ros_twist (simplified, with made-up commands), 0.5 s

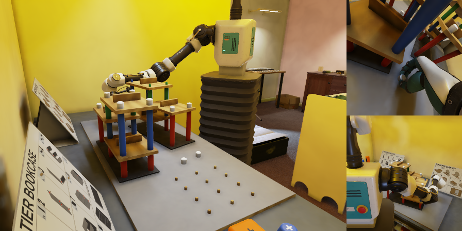R 464 -469 32, 0 0 -100, 57 82 0, 13, tips 15 34 124, 24 62 125, 7 62 124, -10 40 63, -21 40 57. Base. Camera 1391 303 450, -86 -42 -30, -44 90 1

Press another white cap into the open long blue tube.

twist: {linear: {x: -0.001, y: 0.000, z: 0.002}, angular: {x: 0.00, y: 0.00, z: 0.00}}
gripper: {position: 0.000}
thumb: {thumb_x: 0.000, thumb_y: 0.003, thumb_z: 0.000}
index: {index_x: -0.001, index_y: -0.005, index_z: -0.001}
middle: {middle_x: -0.001, middle_y: -0.002, middle_z: 0.000}
ring: {ring_x: 0.000, ring_y: 0.002, ring_z: -0.008}
little: {little_x: 0.000, little_y: 0.001, little_z: -0.006}
cmd_vel: {linear: {x: 0.000, y: 0.000}, angular: {z: 0.000}}
